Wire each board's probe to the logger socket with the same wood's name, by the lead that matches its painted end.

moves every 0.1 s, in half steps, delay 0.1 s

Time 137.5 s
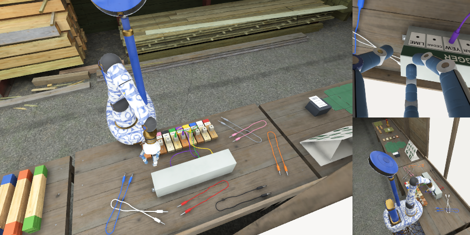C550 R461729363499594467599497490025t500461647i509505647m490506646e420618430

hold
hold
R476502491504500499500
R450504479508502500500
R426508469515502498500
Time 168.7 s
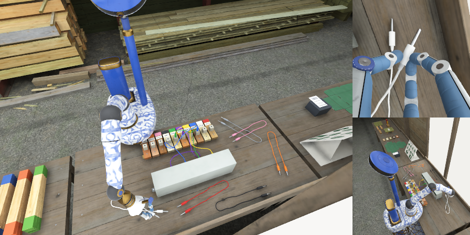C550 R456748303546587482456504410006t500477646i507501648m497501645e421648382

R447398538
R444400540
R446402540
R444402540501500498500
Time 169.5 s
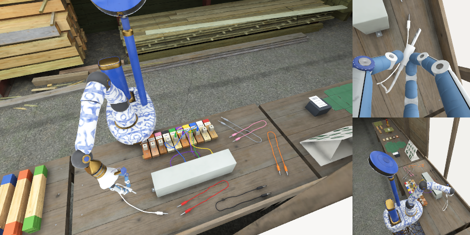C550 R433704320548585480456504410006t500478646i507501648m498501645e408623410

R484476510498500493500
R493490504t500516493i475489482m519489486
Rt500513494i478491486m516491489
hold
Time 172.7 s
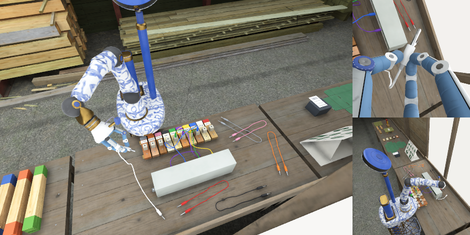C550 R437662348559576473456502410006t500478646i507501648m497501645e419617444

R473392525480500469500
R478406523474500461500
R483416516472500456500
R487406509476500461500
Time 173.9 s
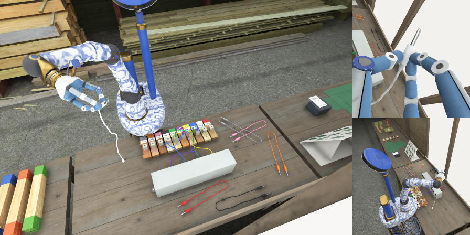C550 R431607356584534457456497410005t500478646i507501648m497501645e414616448

hold
hold
hold
hold
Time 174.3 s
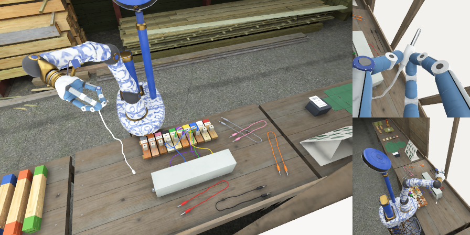C550 R431607355584533457455497411005t500478646i507501648m497501645e414616448

hold
hold
hold
hold
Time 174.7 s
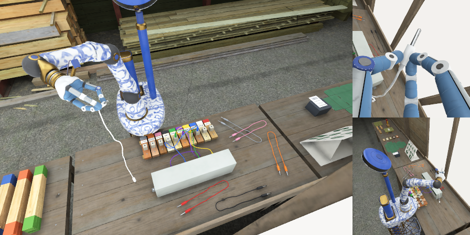C550 R431607355584533457455497411005t500478646i507501648m497501645e414616448

hold
hold
hold
hold
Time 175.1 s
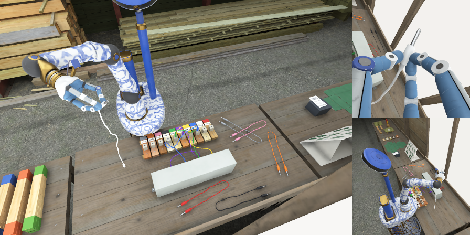C550 R431607355584533457455497411005t500478646i507501648m497501645e414616448

hold
hold
hold
hold
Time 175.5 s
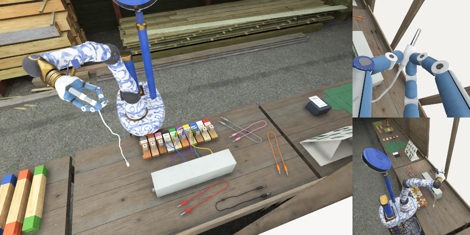C550 R431607355584533457455497411005t500478646i507501648m497501645e414616448

hold
hold
hold
hold
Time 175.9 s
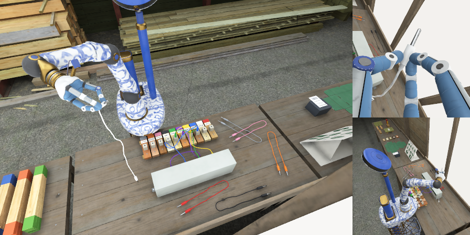C550 R431607355584533457455497411005t500478646i507501648m497501645e414616448

hold
hold
hold
hold
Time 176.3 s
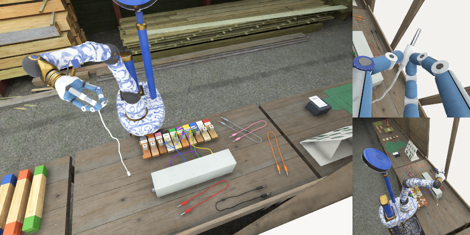C550 R431607355584533457455497411005t500478646i507501648m497501645e414616448

hold
hold
hold
hold
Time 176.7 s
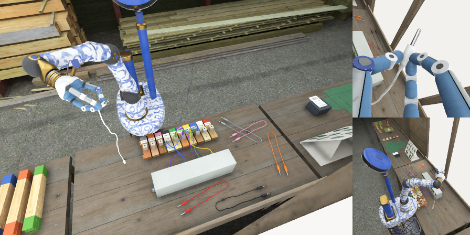C550 R431607355584533457455497411005t500478646i507501648m497501645e414616448

hold
hold
hold
hold
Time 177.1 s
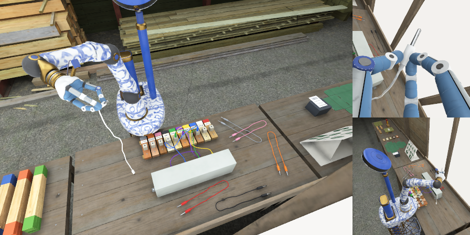C550 R431607355584533457455497411005t500478646i507501648m497501645e414616448

hold
hold
hold
hold
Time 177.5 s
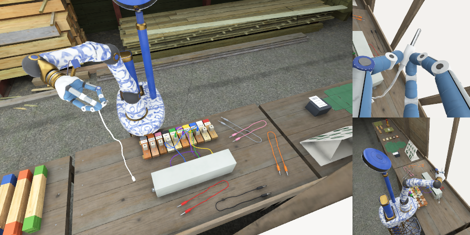C550 R431607355584533457455497411005t500478646i507501648m497501645e414616448

hold
hold
hold
hold
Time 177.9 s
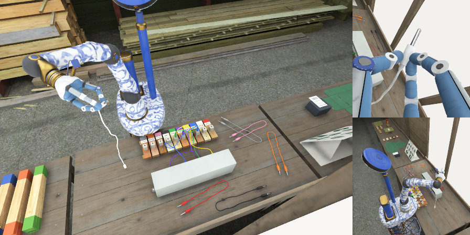C550 R431607355584533457455497411005t500478646i507501648m497501645e414616448

hold
hold
hold
hold
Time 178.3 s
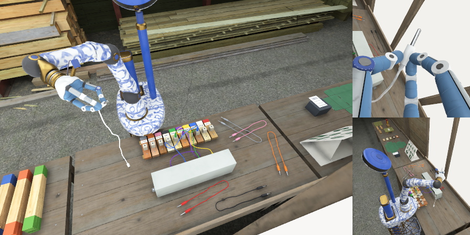C550 R431607355584533457455497411005t500478646i507501648m497501645e414616448

hold
hold
hold
hold
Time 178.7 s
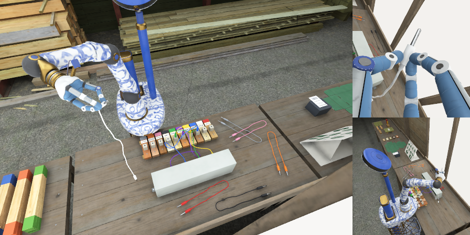C550 R431607355584533457455497411005t500478646i507501648m497501645e414616448

hold
hold
hold
hold
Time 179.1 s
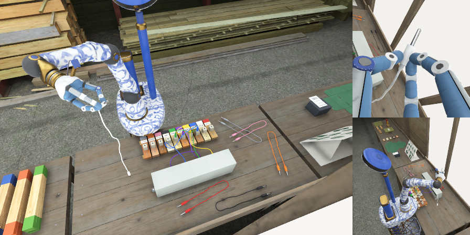C550 R431607355584533457455497411005t500478646i507501648m497501645e414616448

hold
hold
hold
hold
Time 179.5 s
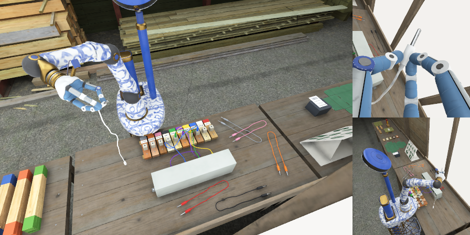C550 R431607355584533457455497411005t500478646i507501648m497501645e414616448

hold
hold
hold
hold
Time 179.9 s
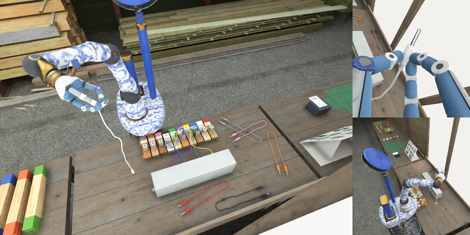C550 R431607355584533457455497411005t500478646i507501648m497501645e414616448

hold
hold
hold
hold
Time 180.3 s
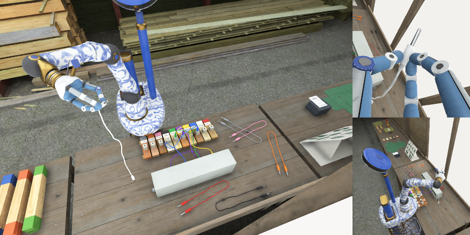C550 R431607355584533457455497411005t500478646i507501648m497501645e414616448

hold
hold
hold
hold
